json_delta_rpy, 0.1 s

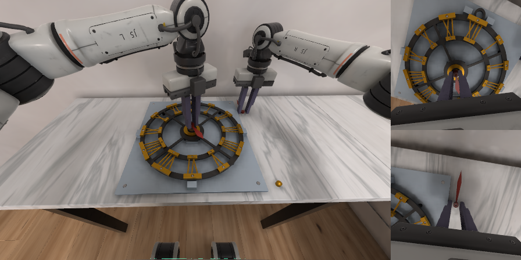R 599 -205 14, 0 0 -100, 2 -100 0, 23. L 462 11 67, 0 0 -100, 52 -85 0, 15. Base. Head 0 46. Camera 151 0 353, 70 0 -72, 0 -100 0

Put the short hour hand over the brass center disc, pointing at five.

{"left": {"position": {"x": -0.2, "y": 0.0, "z": -1.3}, "grip": 0.00}}
